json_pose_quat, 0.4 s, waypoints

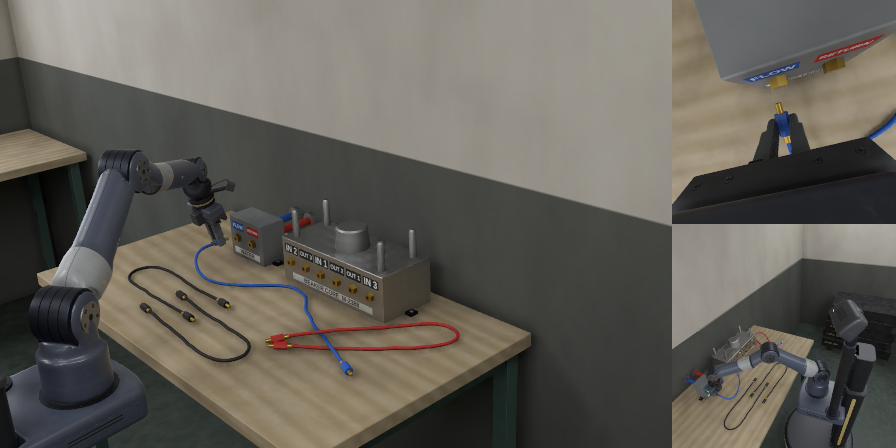R 676 273 69, 26 -2 -97, -11 -99 -1, 17. Base. Camera -652 -1455 938, 67 64 -36, 67 -74 -6
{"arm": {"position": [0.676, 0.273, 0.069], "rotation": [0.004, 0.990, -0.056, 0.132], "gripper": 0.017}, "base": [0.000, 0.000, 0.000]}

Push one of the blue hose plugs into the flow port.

{"arm": {"position": [0.692, 0.263, 0.066], "rotation": [0.003, 0.990, -0.056, 0.133], "gripper": 0.000}}
